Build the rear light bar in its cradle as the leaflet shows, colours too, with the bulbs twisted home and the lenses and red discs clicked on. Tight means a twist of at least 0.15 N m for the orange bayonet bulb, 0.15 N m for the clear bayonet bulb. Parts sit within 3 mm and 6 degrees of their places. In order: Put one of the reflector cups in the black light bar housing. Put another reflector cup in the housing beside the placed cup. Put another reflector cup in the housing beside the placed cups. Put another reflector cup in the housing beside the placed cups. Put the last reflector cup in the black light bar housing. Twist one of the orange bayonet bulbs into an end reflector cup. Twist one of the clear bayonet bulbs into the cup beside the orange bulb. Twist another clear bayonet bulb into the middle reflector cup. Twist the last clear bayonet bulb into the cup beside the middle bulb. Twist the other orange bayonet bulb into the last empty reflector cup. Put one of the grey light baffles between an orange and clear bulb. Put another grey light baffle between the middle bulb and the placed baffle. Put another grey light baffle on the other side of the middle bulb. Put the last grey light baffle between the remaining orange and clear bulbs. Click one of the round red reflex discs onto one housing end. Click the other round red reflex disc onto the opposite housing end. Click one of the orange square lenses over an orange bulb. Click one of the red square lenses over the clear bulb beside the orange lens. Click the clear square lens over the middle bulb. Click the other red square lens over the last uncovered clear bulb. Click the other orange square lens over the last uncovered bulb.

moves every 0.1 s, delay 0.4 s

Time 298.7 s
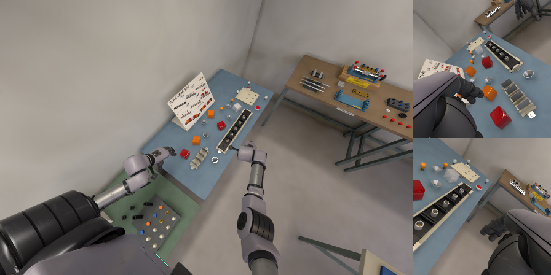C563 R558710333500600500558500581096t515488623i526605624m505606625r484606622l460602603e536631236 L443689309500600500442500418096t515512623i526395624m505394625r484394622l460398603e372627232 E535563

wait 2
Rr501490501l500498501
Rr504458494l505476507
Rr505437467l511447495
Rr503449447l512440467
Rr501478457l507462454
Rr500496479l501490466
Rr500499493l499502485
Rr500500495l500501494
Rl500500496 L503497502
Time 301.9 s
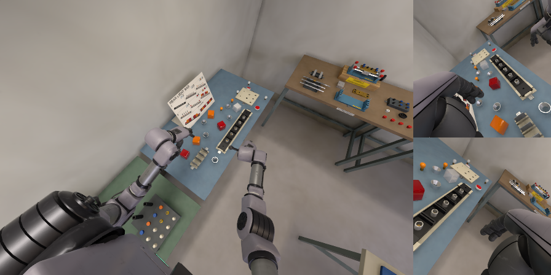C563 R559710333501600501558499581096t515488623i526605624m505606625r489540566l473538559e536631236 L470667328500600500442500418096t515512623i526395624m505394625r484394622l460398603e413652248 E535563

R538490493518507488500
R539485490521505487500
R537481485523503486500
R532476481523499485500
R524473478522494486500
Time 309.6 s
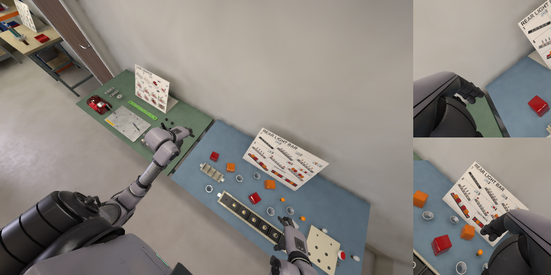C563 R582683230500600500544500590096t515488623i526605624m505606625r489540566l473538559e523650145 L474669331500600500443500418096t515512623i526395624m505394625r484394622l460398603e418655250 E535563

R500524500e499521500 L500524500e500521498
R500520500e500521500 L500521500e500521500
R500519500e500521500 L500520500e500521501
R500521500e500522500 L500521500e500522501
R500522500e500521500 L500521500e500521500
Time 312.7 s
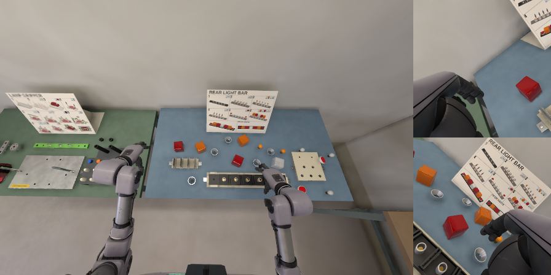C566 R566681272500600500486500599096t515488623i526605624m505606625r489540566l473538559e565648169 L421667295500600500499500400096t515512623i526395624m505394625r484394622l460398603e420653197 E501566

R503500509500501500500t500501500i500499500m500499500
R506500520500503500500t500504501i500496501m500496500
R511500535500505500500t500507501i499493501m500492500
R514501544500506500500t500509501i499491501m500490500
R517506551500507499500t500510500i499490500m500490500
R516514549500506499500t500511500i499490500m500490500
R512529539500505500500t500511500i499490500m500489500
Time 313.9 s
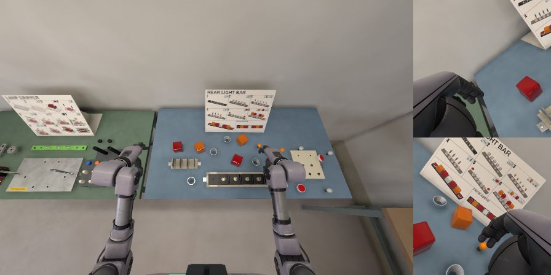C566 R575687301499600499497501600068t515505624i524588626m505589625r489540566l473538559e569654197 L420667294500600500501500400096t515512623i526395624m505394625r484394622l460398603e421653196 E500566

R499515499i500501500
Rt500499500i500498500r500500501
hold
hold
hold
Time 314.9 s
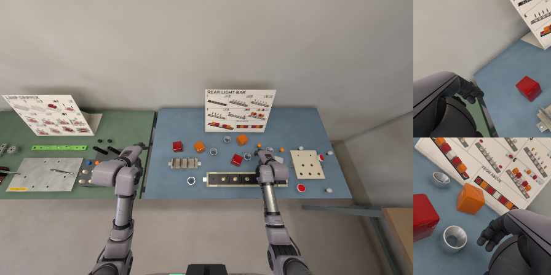C566 R576711304500600500499500600056t515511624i524582625m505583625r489540566l473538559e565655200 L420667293500600500501500400096t515512623i526395624m505394625r484394622l460398603e421653196 E500566

R488512509t500499500i500499500m500499500l500500501
R495513503
R498512501r500501500
R500510500
R501509500
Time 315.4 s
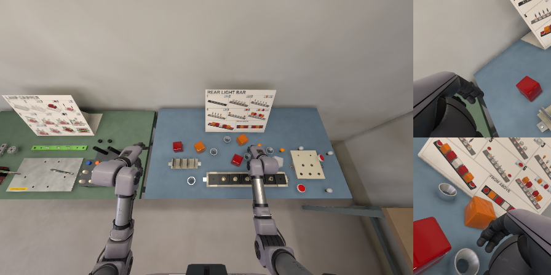C566 R565713312500600500499500600052t515514624i524581625m505581625r489540566l473537559e554655208 L420667294500600500501500400096t515512623i526395624m505394625r484394622l460398603e421653196 E500566

R501505500
hold
hold
Rt500502500i500498500m500498500
Rt500505500i500495500m500495500
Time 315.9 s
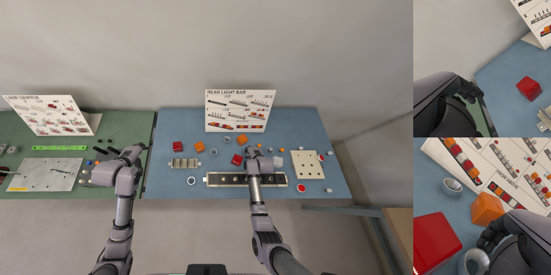C566 R564719313500600500499500600051t515514624i523580626m505580625r489540566l473538560e553655210 L420667293500600500501500400096t515512623i526395624m505394625r484394622l460398603e421653196 E500566

Rm500495500
Rt500504500i500495500m500495500
Rt500504500i499495500m500495500
Rt500499500i500499500m500495500
Rt500503499i500498499m500499499
Rt501508499i500497499m500498499r500500498l500500498
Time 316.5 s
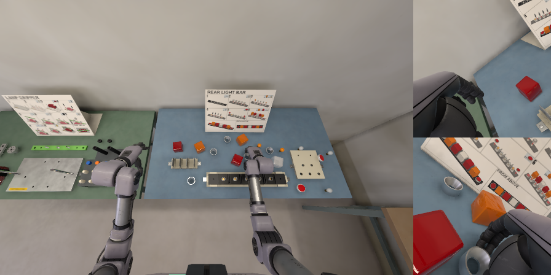C566 R564719313500600500499500600043t515518624i523576626m505575625r489540566l473538560e553655210 L420667293500600500501500400096t515512623i526395624m505394625r484394622l460398603e421653196 E500566

Rt501513498i500495499m500497499r500500497
Rm500496499r500500497l500500497
R500499500t501512498i499493499m500494498r500500497
R500492500r500500497l500500498
R500483499r500500497l500500498
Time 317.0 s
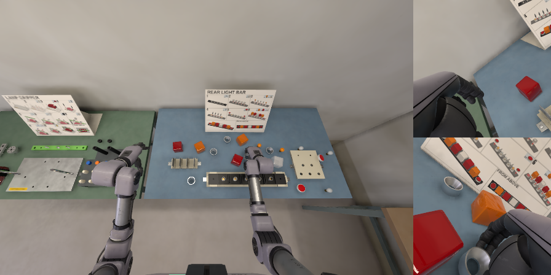C566 R564719313500600500499500600040t515518624i523574625m505573625r489540565l473538559e553655210 L420667293500600500501500400096t515512623i526395624m505394625r484394622l460398603e421653196 E500566

R503472496t500510499i500494499m500496499r500500497l500500498
R508467491t500508499i500495499r500501497l500500498
R519476479l500501498
R528490468t501510498r500501498l500501498
R533499462t501512498i500494499m500495499r500501498l500501498
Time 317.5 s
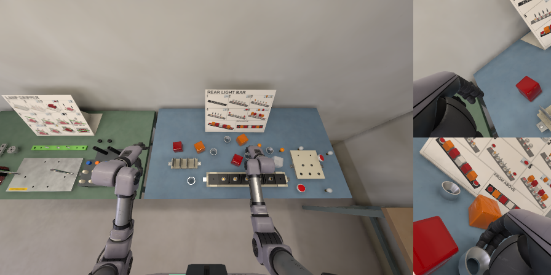C566 R564714312500600500499500600039t515519624i523574625m505572625r489540560l473538555e553655209 L420667293500600500501500400096t515512623i526395624m505394625r484394622l460398603e421653196 E500566

R534500462
R534500462t501510498m500496499r500501499l500501499
R534501462t501508499i500495499m500497499l500501499
R532502463l500501499
R529504467
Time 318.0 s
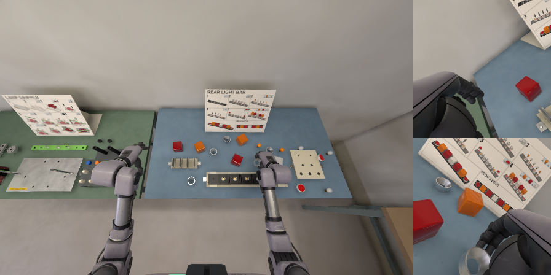C566 R576706298500600500499500600039t515519624i523574625m505573625r488542557l473539552e565654196 L420667293500600500501500400096t515512623i526395624m505394625r484394622l460398603e420652196 E500566

R519509478i500495500
R509513489
R502510497
hold
hold
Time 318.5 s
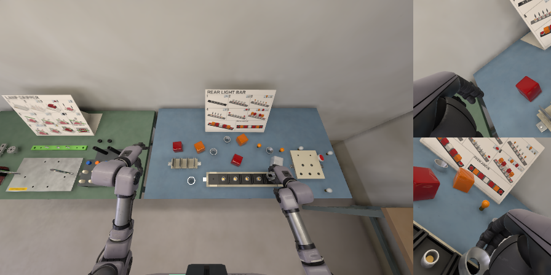C566 R593707279500600500499500600040t515518624i523573625m505573625r488543556l472540551e589643177 L420667293500600500501500400096t515512623i526395624m505394625r484394622l460398603e420652196 E500566

R500500500
hold
R501503500
R501507500
R501510500500500501500
R500511500
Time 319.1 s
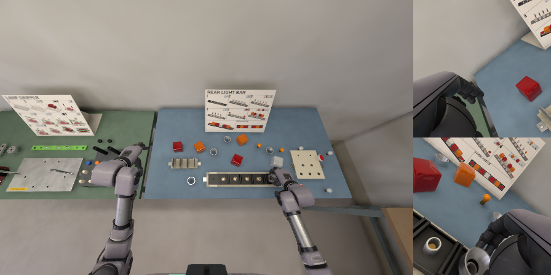C566 R594710278500600500499500600040t515518624i523574626m505573625r488543556l472540551e590642175 L420667293500600500501500400096t515512623i526395624m505394625r484394622l460398603e421653196 E500566

R500510500
R499509500
R500506500
hold
hold
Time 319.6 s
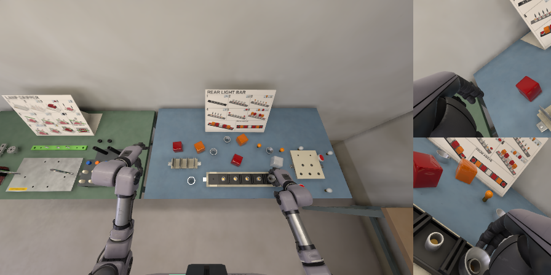C566 R595715278499600500499500600040t515518624i523573626m505573625r488543556l472540551e589643176 L420667293500600500501500400096t515512623i526395624m505394625r484394622l460398603e421653196 E500566

Rt501507499i500497499
Rt500502500i500499500m500499500
Rt500499500i500501500m500501500
hold
Rt500499500i500501500m500501500
Ri500501500m500501500
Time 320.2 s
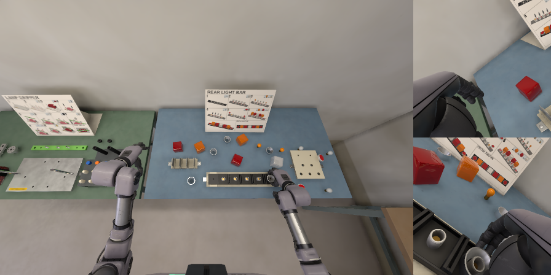C566 R595717278499600500499500600040t515518624i523574625m505573625r488543556l472540551e588644177 L420667293500600500501500400096t515512623i526395624m505394625r484394622l460398603e421653196 E500566

Rt500497500i500504500m500503500
Rt500494500i501509500m500507500r500499503l500499502
Ri501510500m500507500r500498506l500498505
Rt500497500i501506500m500505500r500497507l501498506
Ri500501500r500499505l500499505
Ri500498500r500500504l500500504
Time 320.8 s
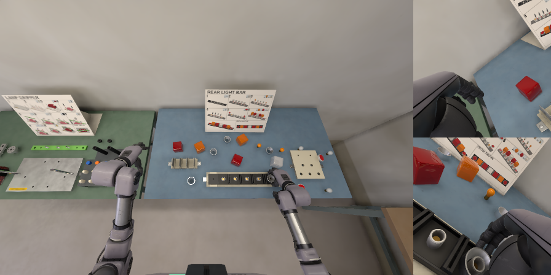C566 R595716278499600500499500600045t515516624i523575626m505575625r488543556l472540551e588644177 L420667293500600500501500400096t515512623i526395624m505394625r484394622l460398603e421653196 E500566

R500498500
R500491500r500500502
R500482501
R502470506500501500500
R503463513499504500500
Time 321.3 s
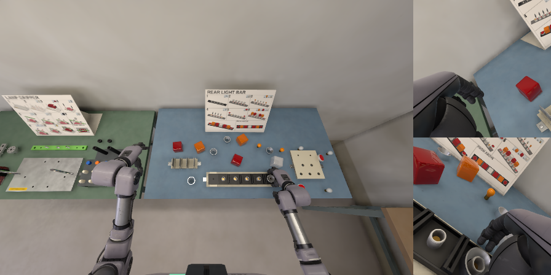C566 R595717278499600500499500600057t515511624i524584626m505582625r489540564l473538558e588644177 L420667293500600500501500400096t515512623i526395624m505394625r484394622l460398603e421653196 E500566

R505473530499510500500
R507490546500515500500
R507498554500517500500
R508500555500518500500
R508500555500518499500
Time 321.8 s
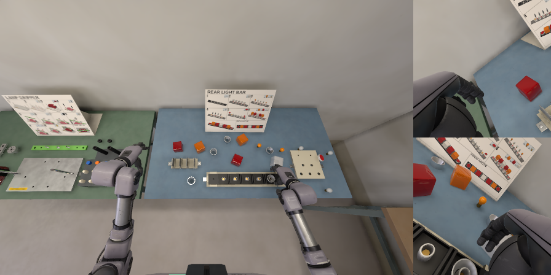C566 R595705280499600500502500600057t515511624i524583626m505582625r489540566l473538559e593641177 L420667293500600500501500400096t515512623i526395624m505394625r484394622l460398603e420652196 E500566

R507502553500518499500
R506509549500516499500
R505517539500513499500
R503521523
R500521508
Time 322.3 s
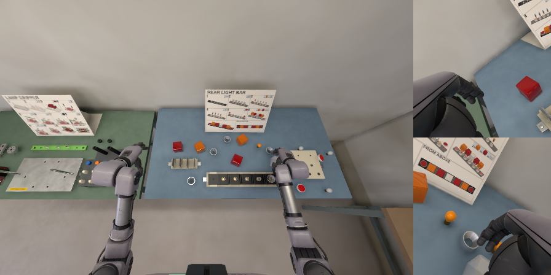C566 R600702307499600500532501595057t515511624i524583626m505582625r489540566l473538559e581651203 L420667293500600500501500400096t515512623i526395624m505394625r484394622l460398603e421653196 E500566

R500514500
R499506499
R499501501500501500500
R500501500500501500500
hold
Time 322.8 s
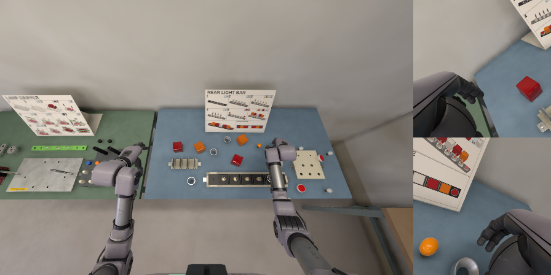C566 R602710324499600499548501587057t515511624i524583626m505582625r489540566l473538559e572651223 L420667294500600500501500400096t515512623i526395624m505394625r484394622l460398603e421653196 E500566

R500501499t500502500i500499500m500499500
R500508500
R500516500501500499500t501507500i500497500m500497500r500500499l500500499
R500518500t500502500m500499500r500499500l500499500
R500516500t500504500m500498500r500499500
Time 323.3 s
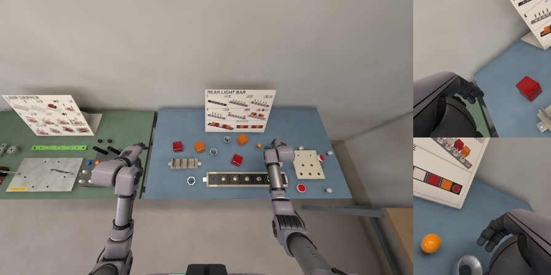C566 R602711324499600500549501587057t515511624i524583626m505582625r489540566l473538559e572651224 L420667293500600500501500400096t515512623i526395624m505394625r484394622l460398603e421653196 E500566

R501509501t500499500m500500501r500500501l500500501
Rm500500501
Rt500498500m500501500
R500500499m500500499
Rt500502500i500498500m500497500
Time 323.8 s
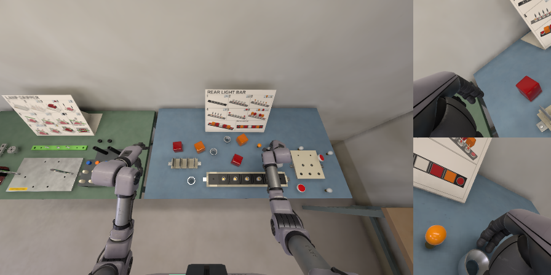C566 R602718324500600500549500587050t515515624i523580626m505580625r489540566l473537559e570651225 L420667293500600500501500400096t515512623i526395624m505394625r484394622l460398603e421653196 E500566

Rt500505500i500495500m500495500
Ri500495500m500495500
Rt500505500i499494500m500494500
Rt500504500i499494500m500495500
Rt500501500i500499500m500499500
